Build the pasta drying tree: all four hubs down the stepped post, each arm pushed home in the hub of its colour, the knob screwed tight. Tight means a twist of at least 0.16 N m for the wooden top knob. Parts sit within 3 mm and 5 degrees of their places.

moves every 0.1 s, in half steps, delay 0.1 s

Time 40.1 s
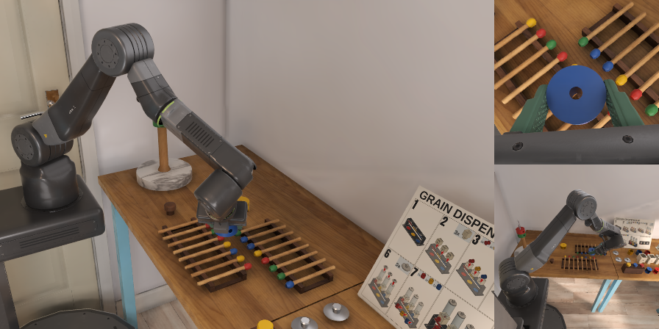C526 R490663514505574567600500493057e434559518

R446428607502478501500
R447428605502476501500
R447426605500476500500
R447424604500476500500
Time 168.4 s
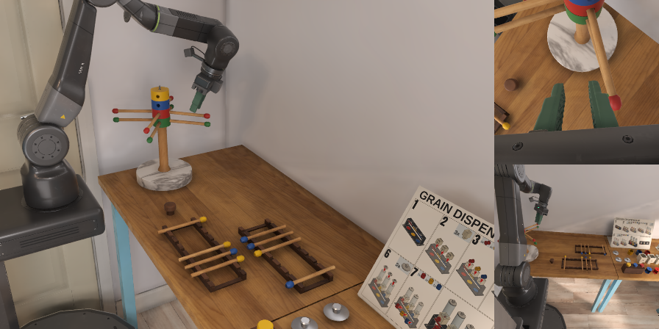C526 R464628615462591514533499595026e406534583

R556500403503554499500
R556510403503554497500
R556520404502556496500
R556528404502556496500
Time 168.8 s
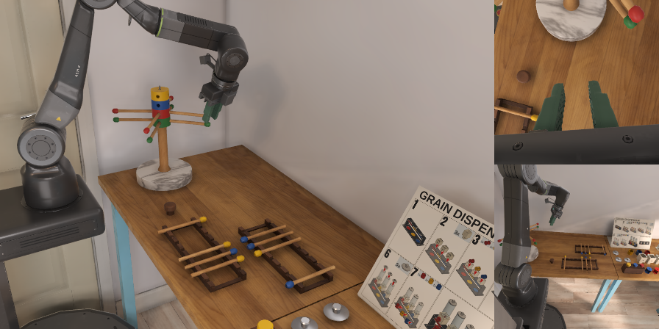C526 R477629594472591530567496574026e409533572

R554536408502556496500
R555542411500556496500
R554548413500556496500
R552554412502556496500
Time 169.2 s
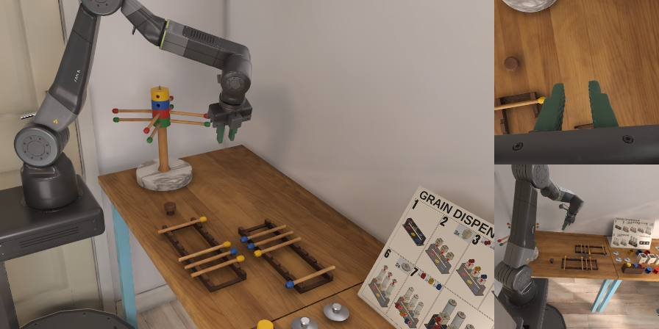C526 R489637574489591539592494539026e415535563

R552558412500556496500
R552560414500554496500
R551562415500552496500
R552564414500552496500
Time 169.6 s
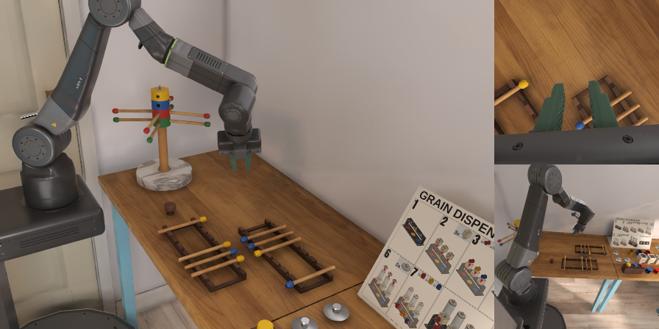C526 R501650555508591541600491499026e423540554

R551564411499552497500
R550562408497550497500
R552560407497548497500
R553556405497546497500
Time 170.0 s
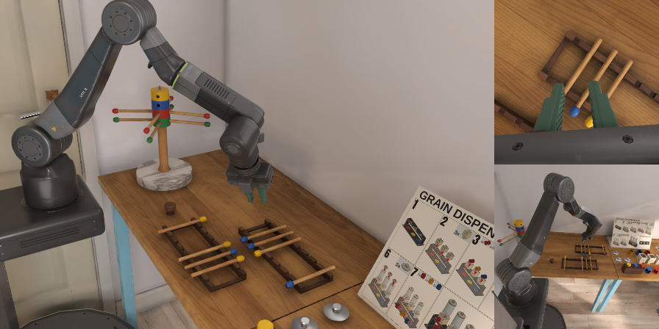C526 R513664535524591534592490462026e433548545

R553552401497546497500
R552550398497546497500
R552546398497544497500
R553540401497542497500
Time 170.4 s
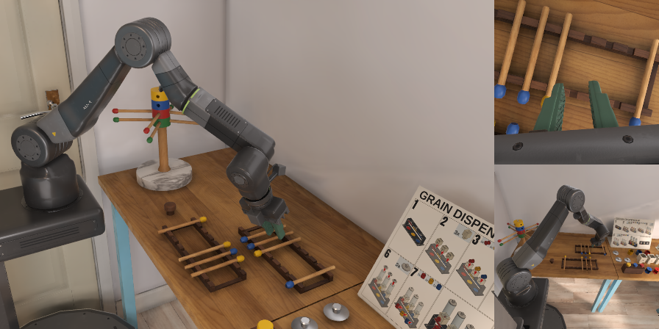C526 R524676513536591522573488433026e442559536

R546532411498536499500
R538526425498530499500
R527516449496520498500
R514508469498512499500
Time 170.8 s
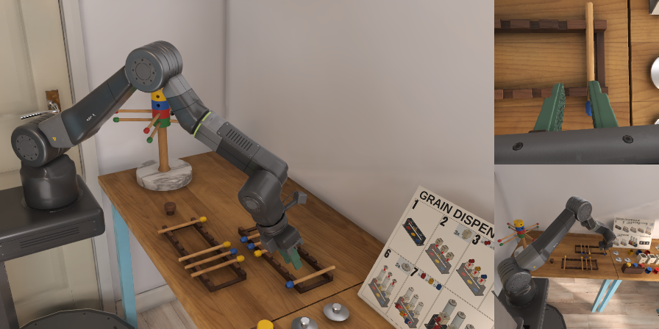C526 R534684495540591512554487417026e449570528

R506502487499506497500
hold
hold
hold
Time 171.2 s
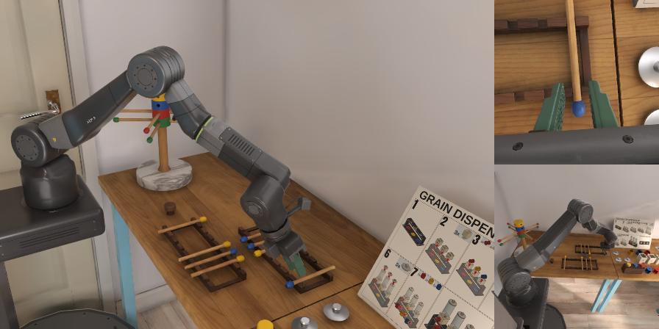C526 R535685492542590510551486415026e450573526

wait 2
R497496501
hold
R497496503
hold
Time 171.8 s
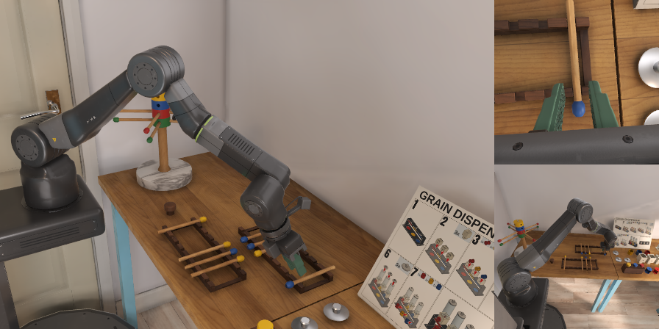C526 R535684492542590510551486415026e450573526

hold
hold
R512504508
R527514514
R543530521
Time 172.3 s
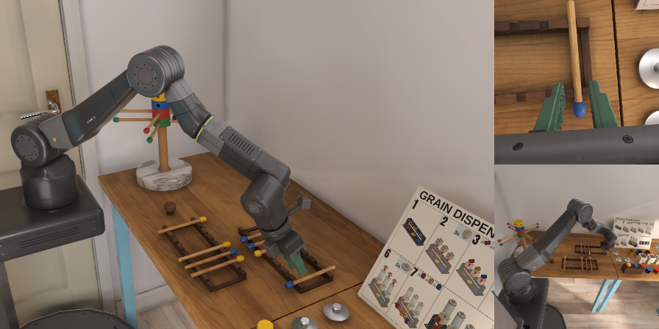C526 R536685493542590510551486415026e450573527

R549540522500500500500
R539538520
R522526510500500500500
R507510503
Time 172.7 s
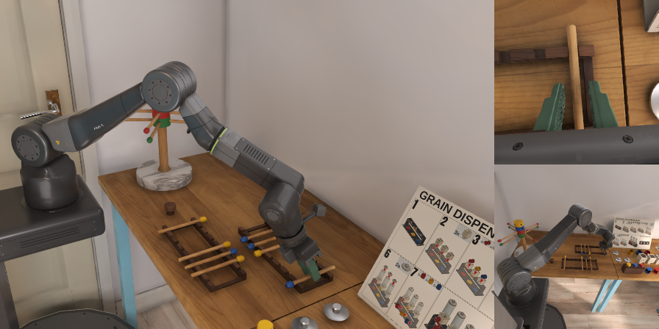C526 R546693497541591510551486415026e457583529

R499502502
hold
hold
R497498501500500500474
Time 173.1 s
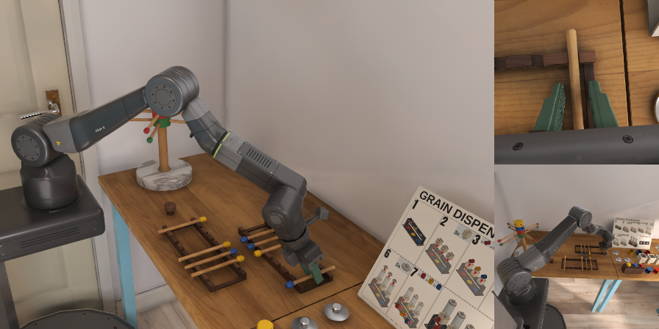C526 R547695497541591510551486415026e458585529

hold
hold
hold
hold
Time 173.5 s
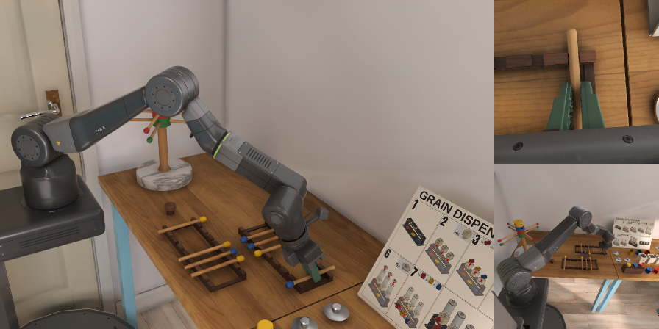C526 R547695497541591510551486415009e458585529

hold
R498484499
R497470503500498500500
R486458516500492500500
R475452532500484500500
R459448558502472501500
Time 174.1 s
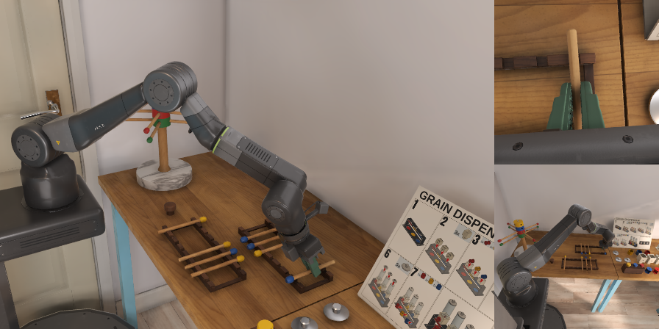C526 R546690499541591511553486416009e456581530

R443448580502462501500
R435448592502454501500
R432446594502452501500
R431448596503450503500
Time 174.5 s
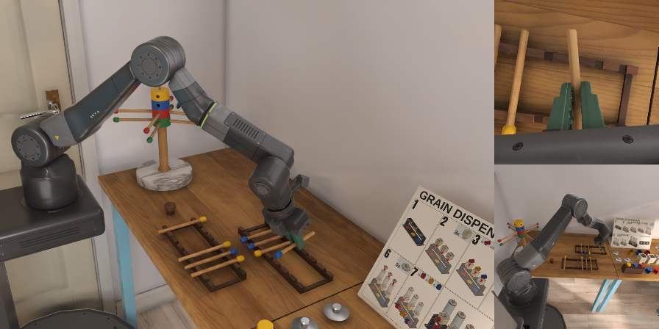C526 R536679514536591522573487433009e449567535

R429450595503448503500
R430450594503446503500
R429450591501446503500
R429450591500444504500
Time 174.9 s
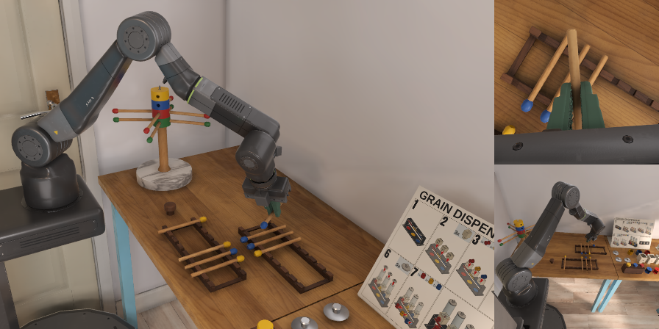C526 R521668534524591534593489465009e440555543

R429450591500444504500
R431452592500442504500
R430452589500442504500
R431452587500440504500
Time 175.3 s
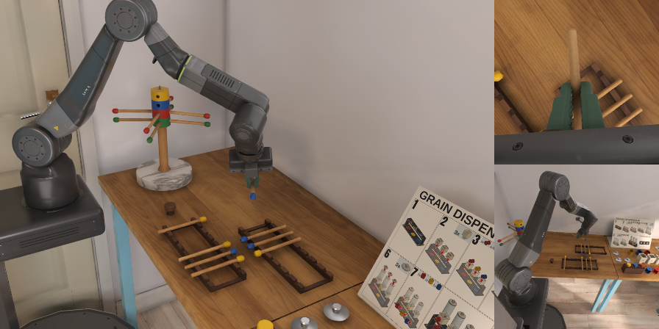C526 R506658554506591540599491506009e432546552

R432452584498440504500
R433452582498438504500
R434452580498438504500
R432454579498438504500
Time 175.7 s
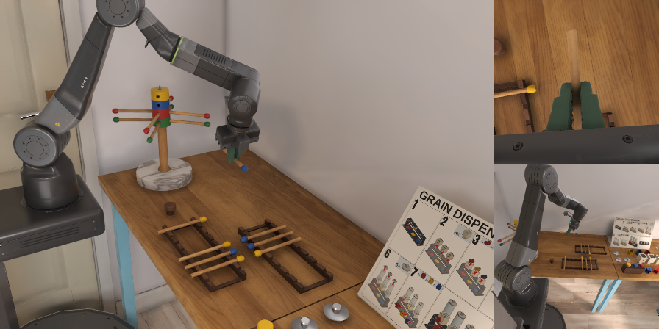C526 R492648572486592537587494549009e424541562

R432454579498438504500
R433452577497438503500
R433452577497438503500
R433454577498440504500
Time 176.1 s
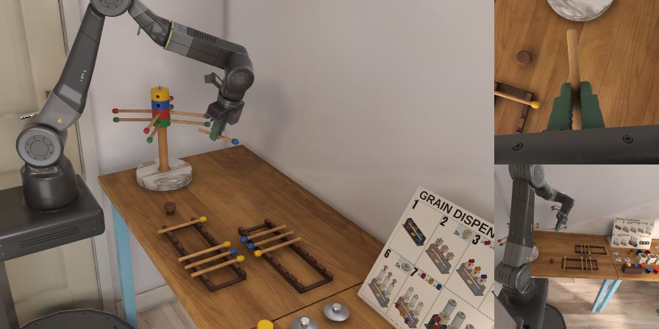C526 R478638589469592524556497583009e416536571

R436456574498444504500
R442460566499452502500
R451468555499460502500
R466476537499474502500
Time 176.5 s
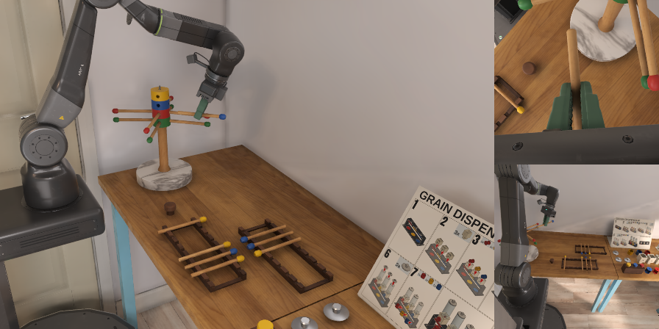C526 R464629605460591507517499599009e407533579

R479486522500484500500
R490494509
R497498501500498500500
hold
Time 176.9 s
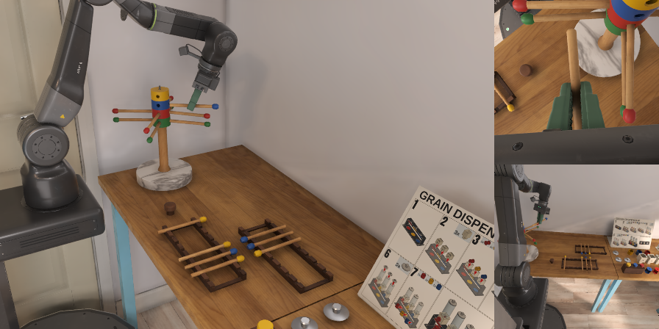C526 R459625611459591501502500600009e404533582

R498498499
hold
hold
R497500497
hold
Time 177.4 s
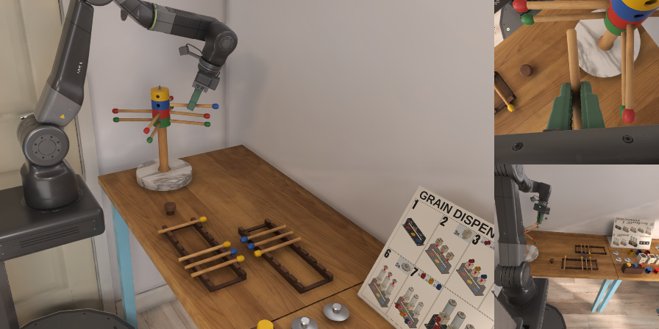C526 R459625611459591501502500600009e404533582

hold
hold
R497502507
R496506520500502500500
R495510541500506500500
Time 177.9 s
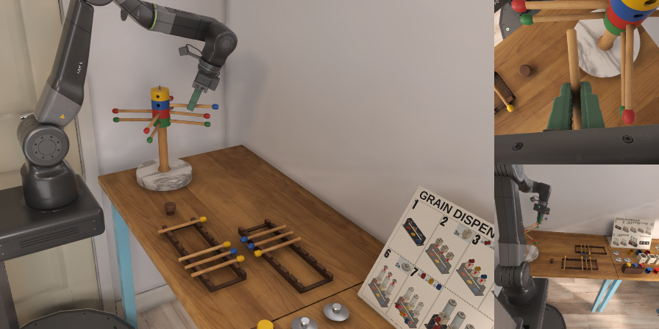C526 R459626612459591501503500600009e404533582

R494514557501506498500
R492516562501506498500
R492516558501506498500
R494512543500506500500
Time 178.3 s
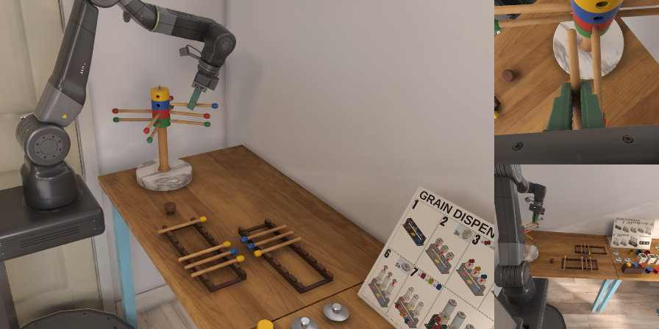C526 R458629624460592503507500600009e405535587

R497506527
R492502512
R490500502
R487498499
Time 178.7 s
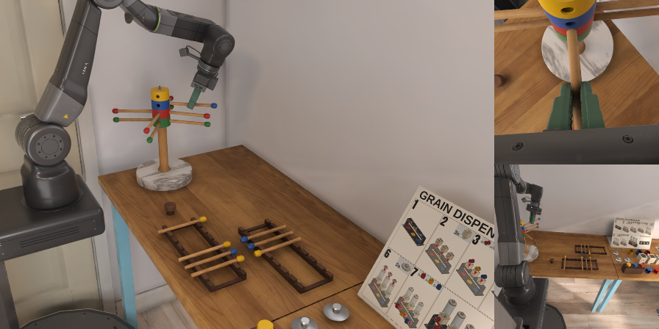C526 R457631629460592503509500600009e406536590

R487498499
R487498499
R489498500
hold
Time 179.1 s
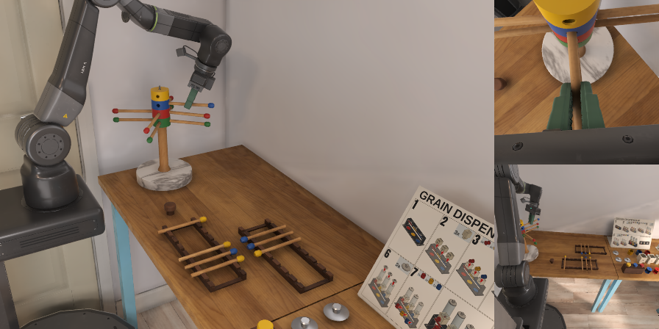C526 R455631629460592503509500600009e404535590

R496500498
hold
hold
R496498498
R494498499
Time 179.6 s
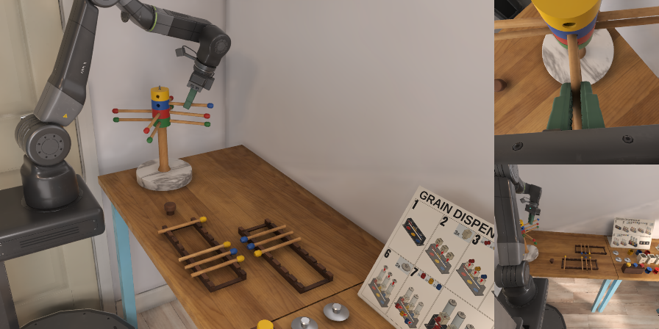C526 R454631629460591503509500600009e404535590

R491498500
R489498500
R487498499
R487500501
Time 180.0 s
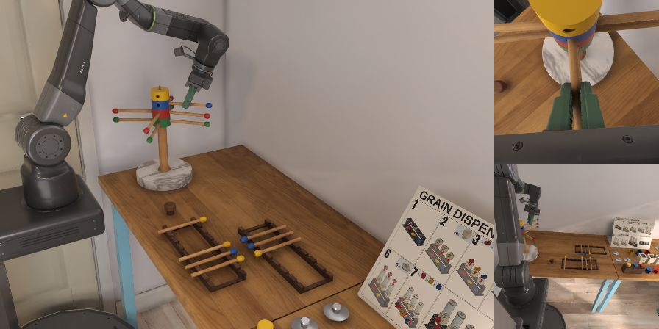C526 R453631630460592503509500600009e403534589

R489500500
R494498499
hold
hold
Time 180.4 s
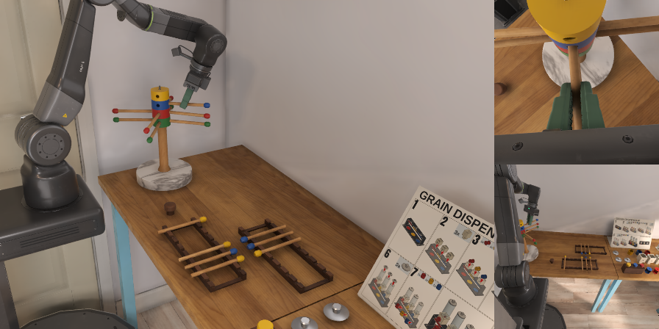C526 R452631630460592503509500600009e402534589

R498498499
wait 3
R496500498500500500518
hold
R494500499
hold
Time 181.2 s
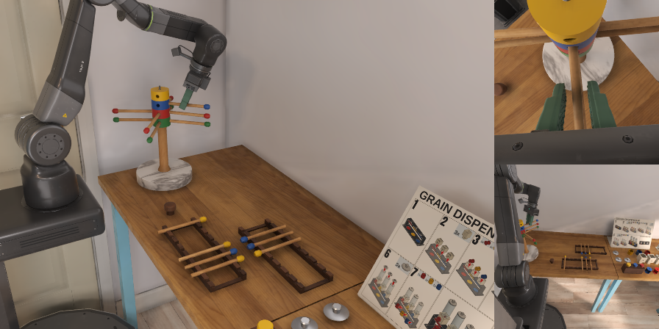C526 R451631630460592503509500600027e402534589

hold
hold
hold
R499498497
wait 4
R503488499
R511476496500502500500
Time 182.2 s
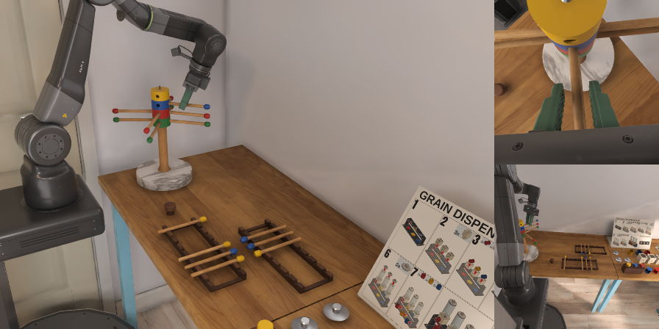C526 R451631630460592503509500600027e402534589

R521464483500508500500
R530458467500516500500
R539464443500530500500
R546476422500544500500
